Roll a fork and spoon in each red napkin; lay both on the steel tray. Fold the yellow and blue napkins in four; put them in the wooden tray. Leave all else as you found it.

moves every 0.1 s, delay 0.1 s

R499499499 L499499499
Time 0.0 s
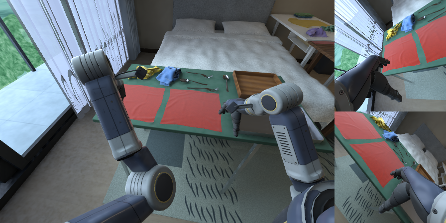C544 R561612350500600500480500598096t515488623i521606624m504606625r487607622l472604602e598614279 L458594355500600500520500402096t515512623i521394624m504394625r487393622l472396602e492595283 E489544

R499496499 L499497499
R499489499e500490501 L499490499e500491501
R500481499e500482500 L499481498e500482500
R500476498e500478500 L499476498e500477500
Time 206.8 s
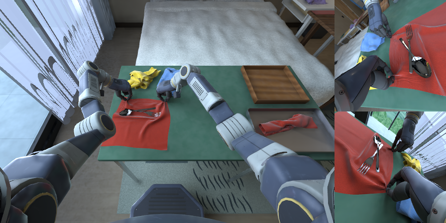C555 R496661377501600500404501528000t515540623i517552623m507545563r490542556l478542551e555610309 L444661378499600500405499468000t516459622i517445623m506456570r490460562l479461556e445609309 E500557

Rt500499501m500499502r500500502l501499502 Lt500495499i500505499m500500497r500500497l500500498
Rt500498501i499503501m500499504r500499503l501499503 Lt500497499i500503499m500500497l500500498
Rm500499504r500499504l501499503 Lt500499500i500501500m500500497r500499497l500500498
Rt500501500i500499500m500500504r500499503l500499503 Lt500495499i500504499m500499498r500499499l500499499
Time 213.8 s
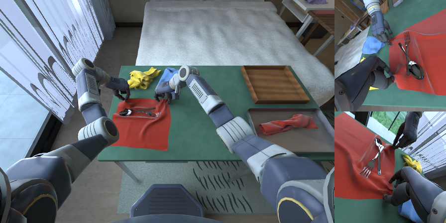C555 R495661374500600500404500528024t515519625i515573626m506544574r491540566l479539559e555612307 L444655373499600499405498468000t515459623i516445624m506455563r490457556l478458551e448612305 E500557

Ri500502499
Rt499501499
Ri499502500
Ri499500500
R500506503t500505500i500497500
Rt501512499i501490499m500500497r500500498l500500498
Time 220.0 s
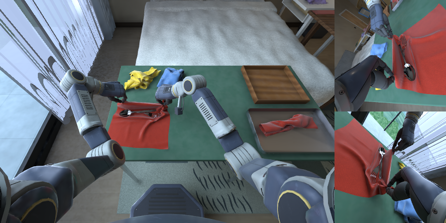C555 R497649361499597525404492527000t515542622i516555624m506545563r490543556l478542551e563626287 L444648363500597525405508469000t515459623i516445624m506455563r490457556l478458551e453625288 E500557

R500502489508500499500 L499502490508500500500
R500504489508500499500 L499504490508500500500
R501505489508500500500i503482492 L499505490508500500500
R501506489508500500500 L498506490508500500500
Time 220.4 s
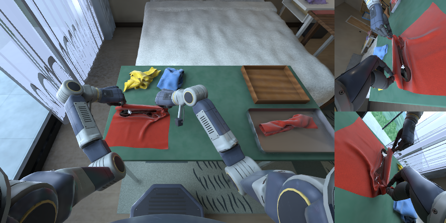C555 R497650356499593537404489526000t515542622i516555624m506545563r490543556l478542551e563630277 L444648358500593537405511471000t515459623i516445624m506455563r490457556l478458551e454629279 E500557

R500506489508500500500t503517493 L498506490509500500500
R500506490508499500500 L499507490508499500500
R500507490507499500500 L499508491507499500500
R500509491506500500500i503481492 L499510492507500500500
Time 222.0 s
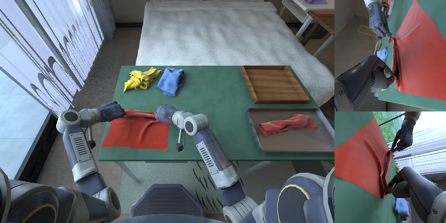C555 R497654346499582558404483522000t508551621i518547624m506544573r490540566l479539559e557635252 L443654348499582558405518474000t515459623i516445624m506455563r490457556l478458551e453634256 E500557

Rt507496503i499502501
R500502502i499500500
R499503501500500500500t508499500i500498499m500499500
Rt509508497i502491496m500499497r500500497l500501498
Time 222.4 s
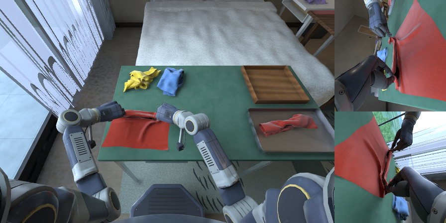C555 R498654347499582558404483522000t507550622i517546624m506544574r490540566l479539559e557635252 L444653348499582557405518474000t515459623i516445624m506455563r490457556l478458551e453634256 E500557

Rt509516493i503483492m500500497l501500497
Rt509516493i503484491m500500497r500500497l501500497
Ri502486492m500500497r500500497l501501498 L499504501
Rt508509496i501491495m500500497r500500497l500500498 L499505500
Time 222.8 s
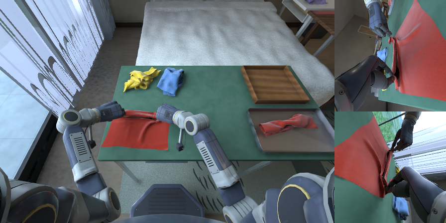C555 R498654347499582558404483522000t508552621i519540621m506545571r490540562l479539556e557635252 L444654348499582557405518474000t515459623i516445624m506455563r490457556l478458551e453634256 E500557

Rt507502501i501500500m500500497r500500497l500500498 L499506500
Rt506495504i499507502m500500497r500500497l500500498 L498506500
Ri499506502m500500497l500501498 L498507499
Rt505497502i499504501r499501499l500501499 L498507499
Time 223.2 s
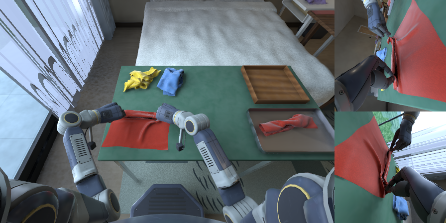C555 R498654347499582558404483522000t508550623i519543622m506546569r491540559l479540553e557635252 L443655347499582557405518474000t515459623i516445624m506455563r490457556l478458551e453634255 E500557

Rt505495502i500506502m500498499r499501502l500500502 L498506500
Rm500497501r500500504l500499504 L499505501
Rt505495501i501506502m500498502r500500504 L499504501
Ri501505502m500498502r500500503l500500503
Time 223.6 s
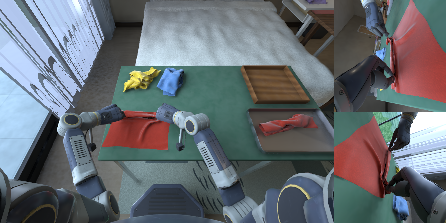C555 R498654347499582558404483522000t508549623i519544622m506544570r490541562l478539556e558635252 L443657347499582557405518474000t515459623i516445624m506455563r490457556l478458551e453635254 E500557

Rt504498501i501503502m500499501r500500501l501500501
Rt503497501i501503502m501500500r500500499l501500499
Rm500500499r500500498
Rm500500498l500501498
Rt502494502i501505502m500500499l500501499 Lt502488495i502512495
Rt502486503i501512504m500500502r500500501l500500501 Lt501499499i501501499m500500503r500501502l500500502
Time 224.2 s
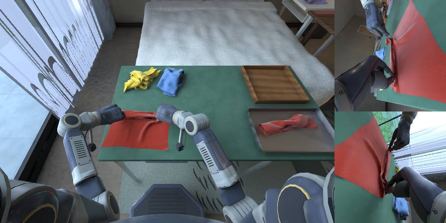C555 R498654347499582558404483522000t509549622i520544622m506544569r490541562l479540555e557635252 L443657346499582557405518474000t515459623i516445624m506455563r490457556l478458551e453635254 E500557

Rt502477503i500522504r500500502l500499503 Lt500512501i499490501m500503507r500502507l501503505
Rt502477502i500524502m500500505r500501503l500499504 Lt500516502i499485502m500503508r500502509l501504506
Rt501485500i498515500r500500502 Lt499516502i498486502m500501507l501502506
Rt501493500r500500502 Lt500508501i499493501m500499504r500500504
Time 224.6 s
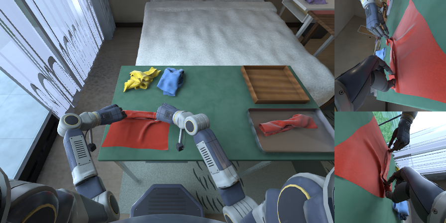C555 R498654347499582558404483522016t511525625i520569626m506544574r490541564l478539559e558635252 L443657347499582557405518474014t515473624i516432625m507458571r490460565l479462557e453635254 E500557

Rt502498500i498502500 Lm500500502
Ri498500500 Lm500499502
hold
Rt501501500i498499500 Li500501500
Rt501501500i498499500
hold
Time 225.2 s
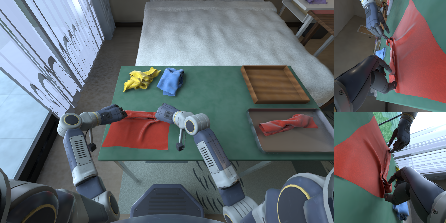C555 R498654347499582558404483522017t514524625i516569626m506544574r490541566l478539560e558635252 L443657347499582557405518474018t515476625i515431626m507456575r490460566l479461559e453635254 E500557

Rt501500500
Rt501500500i499500500
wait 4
R498502501
L498503502
hold
hold
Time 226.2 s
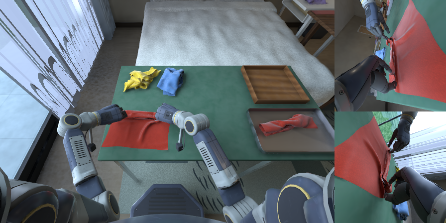C555 R498654347499582558404483522017t514524625i515570626m506544574r490541566l478539560e558635252 L443657347499582557405518474018t515476625i515431626m507456575r490460566l479461559e453635254 E500557

hold
R499501499498500500500 L499499500498500500500
R498500497497500500500 L498497498497500500500
R498498495495500500500 L496495495495499500500
R498497492493500500500 L495493493493499500500
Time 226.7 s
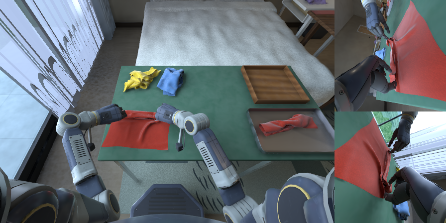C555 R497653345499583555404484523017t514524625i515570626m506544574r490541566l478539560e558635253 L442656345500584555405517474018t515476625i515431626m507456575r490460566l479461559e453634255 E500557

R497495489491500500500 L495492491491500500500
R497496487490500500500 L494493490490501500500
R497496487489500501500 L494494488488501500500
R497497486488500501500 L495495488488501501500
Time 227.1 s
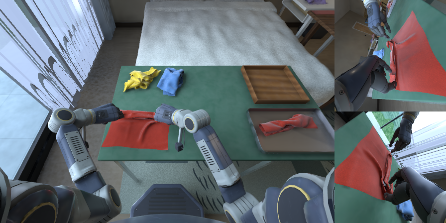C555 R497651339500590544404487525017t514524625i515570626m506544574r490541566l478539560e559634256 L440652340500590543405513472018t515476625i515431626m507456575r490460566l479461559e453634260 E500557

R497498486488500500500 L495496487488501501500
R498498486488500500500 L495497487488502500500
R498498486488500500500 L495497488488502500500
R497498487488500500500 L495496489488501500500
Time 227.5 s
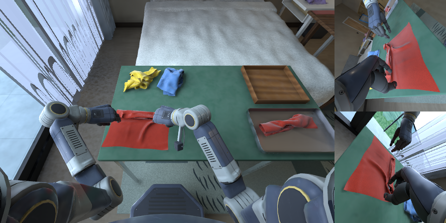C555 R496649332499596527404492528017t514524625i515570626m506544574r490541566l478539560e559634260 L438649333500596527404508472018t515476625i515431626m507456575r490460566l479461559e453633266 E500557

R497498490490500500500 L496496492491501501500e490501494
R498499493493500500500 L497499494493501501500e481503484
R499500494494500500500 L498500495494501500500e478504480
R499501494495500500500 L499500495495501499500e478503480
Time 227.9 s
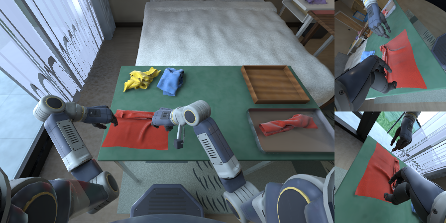C555 R495648326499599514404495529017t514524625i515570626m506544574r490541566l478539560e560634263 L437648328499599514404503473018t515476625i515431626m507456575r490460566l479461559e445633266 E500557

R498500494494500500500 L499498496495501499500e478501482
R498500494494500500500 L499497496494501500500e478499483
R499500494494500499500 L499500494493501500500e478499481
R499501494494500500500 L499502493494501500500e485499483
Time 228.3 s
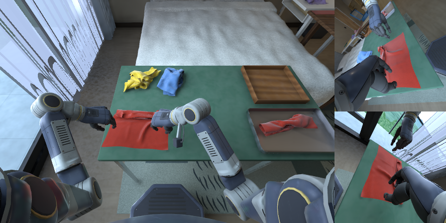C555 R495647323500600506405498530017t514524625i515570626m506544574r490541566l478539560e560633265 L436646325500600506404501474018t515476625i515431626m507456575r490460566l479461559e433632262 E500557

R499501496495500500500 L499501495495501500500e494500487
R500501499497500500500 L499500498
hold
R500502501
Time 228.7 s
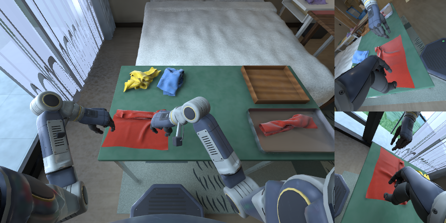C555 R495646320500600500405500530017t514524625i515570626m506544574r490541566l478539560e560633266 L436646322500600500403500474018t515476625i515431626m507456575r490460566l479461559e429631260 E500557

hold
hold
hold
L501501502
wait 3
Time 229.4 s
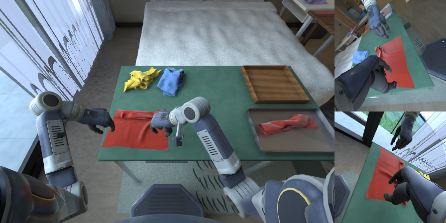C555 R495646320500600500405500530017t514524625i515570626m506544574r490541566l478539560e560633266 L436646322500600500403500474018t515476625i515431626m507456575r490460566l479461559e429631260 E500557

R499504500500499500500t501498500i500502500 L501504501t500502500i500497500
R499507498500498500500 L501506499
R499509496500497500500 L500508497500501500500i500498500
R499511495500497500500t500499500 L499510496
R499513493500496500500 L499513495500502499500
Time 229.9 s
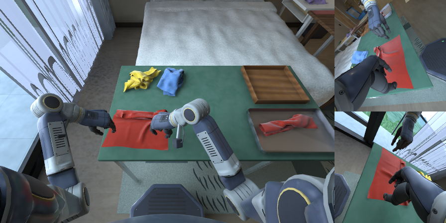C555 R494649318500600500404500527020t515522625i515571626m506544574r490541566l478539560e560634263 L436648320500600500403500475021t515478625i515428626m507456575r490460566l479461559e432632258 E500557

R498515492500496500500 L500515494
R498514492500496500500 L500514494499502500500
R499512493500496500500 L500512495
R499510496500497500500 L500509497500501500500
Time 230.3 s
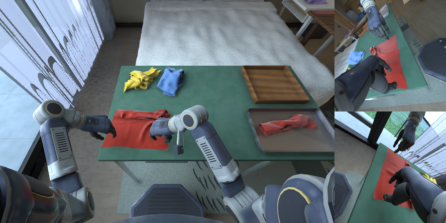C555 R494654314500600500402499522020t515522625i515571626m506544574r490541566l478539560e559634258 L436654317500600500403500478021t515478625i515428626m507456575r490460566l479461559e436633256 E500557

R499508498 L500507499
R500505500500499499500
R500503501
L500502502
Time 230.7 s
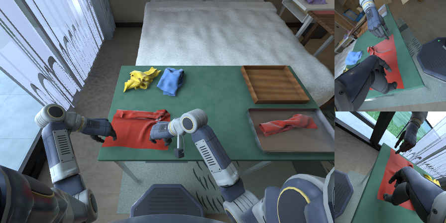C555 R494656313500600500402500520021t515522625i515571626m506544574r490541566l478539560e559634257 L436656316500600500402500478021t515478625i515428626m507456575r490460566l479461559e437633255 E500557

hold
hold
R499503501 L500502502
R499504501 L500503502
R500506500 L500505501
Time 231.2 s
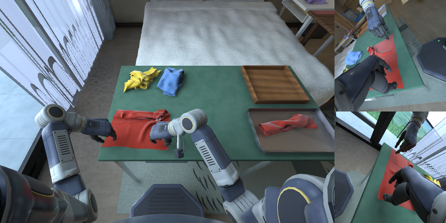C555 R494656313500600500402500520021t515522625i515571626m506544574r490541566l478539560e559634256 L436656316500600500402500478021t515478625i515428626m507456575r490460566l479461559e437634255 E500557

R500507500499500501500 L500506501
R499508500 L500507501
R499509501 L500508502
R499508501 L500508502
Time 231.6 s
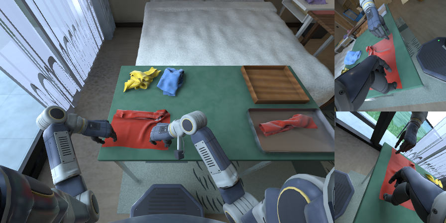C555 R494659312500600500402500520021t515522625i515571626m506544574r490541566l478539560e558634255 L436659315500600500403500478021t515478625i515428626m507456575r490460566l479461559e438634254 E500557

R499507501 L500507502
R499506500 L500505501
R500505500 L500504501
hold
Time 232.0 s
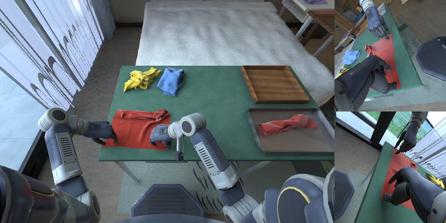C555 R494660312500600500402500520021t515522625i515571626m506544574r490541566l478539560e558635253 L436660315500600500402500478021t515478625i515428626m507456575r490460566l479461559e439634253 E500557

hold
R499502502
hold
R499502502500499501500
hold
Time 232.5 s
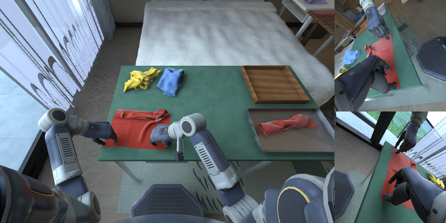C555 R494661312499600500402499520021t515522625i515571626m506544574r490541566l478539560e558635253 L436661315500600500402500478021t515478625i515428626m507456575r490460566l479461559e439634253 E500557

R499504501500500500500 L500502503
R499505501 L500504503
R499505501 L501504502
L501505502
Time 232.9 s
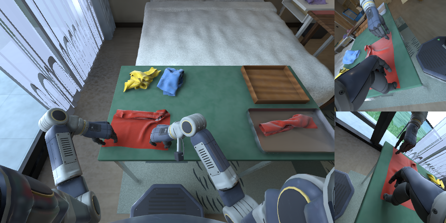C555 R493661312499600500402499520021t515522625i515572626m506544574r490541566l478539560e558635253 L435661315500600500402500478021t515478625i515428626m507456575r490460566l479461559e439634254 E500557

hold
L500504502
hold
hold
Ri499501499
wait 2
Li499499500
Rt501500500i500500501
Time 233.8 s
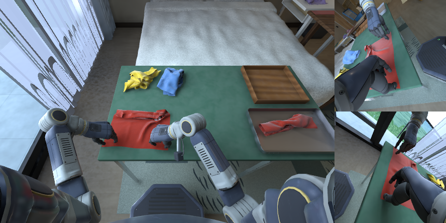C555 R493661312499600500402499520021t515522624i515573626m506544574r490541566l478539560e558635254 L435661315500600500402500478021t514478625i515428625m507456575r490460566l479461559e439634254 E500557

hold
Rt500504500i500497501 Lt501495500i500504500
R499505502t500505500i500494500 L501505503t501494500i501505500
R498505502i500493500 L502504503
R497505502t500505500i500491499 L502504503t500494500i500506500
R497505502t500504500i501492499 L502505503t500495500i500505500
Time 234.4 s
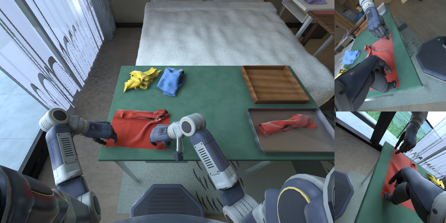C555 R493661312499600500402499520014t515526624i515567626m506544574r490541566l478539560e558635254 L436661315500600500402500478015t515474625i515433626m507456575r490460566l479461559e439634254 E500557

R497505502t500504500i501492500 L503505503t500494500i500505500
R497505502t500505500 L503504503t500494500i500506500
R496505502i500495500 L503504503t500493500i500506500
R496505502t501505500i501493500 Lt501493499i501506500
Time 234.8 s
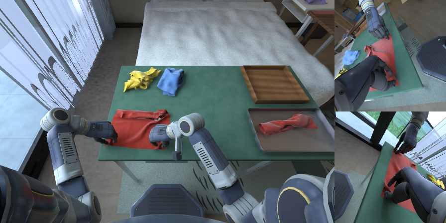C555 R492661313499600500402499520006t515531625i516559626m506544574r490541566l478539560e558635255 L437661316500600500402500478007t515469625i515439626m507456575r490460566l479461559e440634254 E500557

R497505502t501505500i501494500 L502505503t500493499i501507499
R497505502t500505500i501493500 L503504503t500493499i501506499
R497505502t500505500i501493499 L502504503i501506500
R497505502t500505500i501493498 L502504503t500496500
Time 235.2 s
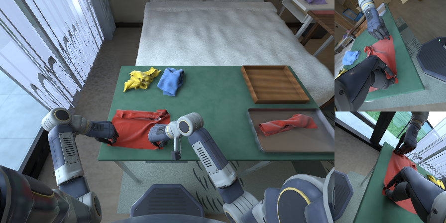C555 R491661313499600500402499520000t515535625i517552626m506544574r490541566l478539560e558634256 L438661316500600500402500478000t515462624i516446626m507456575r490460566l479461559e440634254 E500557

Rt500506500 Lt500496500i500505499
R498506501t500507499 Lt501494500i501506499
Rt500507498 L500504503t501493499
R499505501t501516494i502487495m500500497r500500498l501500498 Lt501492499
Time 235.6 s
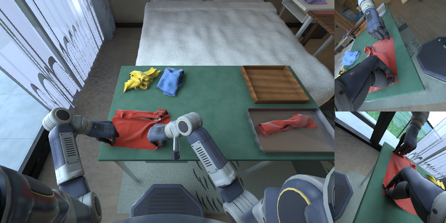C555 R490661313499600500402499520000t515537626i517551626m506544574r490541566l478539560e558634257 L438661316500600500402500478000t515462626i517448626m507456575r490460566l479461559e440634254 E500557

Rt502524490i504478490r500500497 Lt501491497i501507498m500500499
Rt503526489i505476489m500500497l501500497 Lt502482493i503516494m500500497r500500497l500499498
Rm500500497r500500497 Lt503474489i504524489l501500497
Rm500500497r500500497l501500497 Lt503473488i502525488m500500497r500500497l501500497
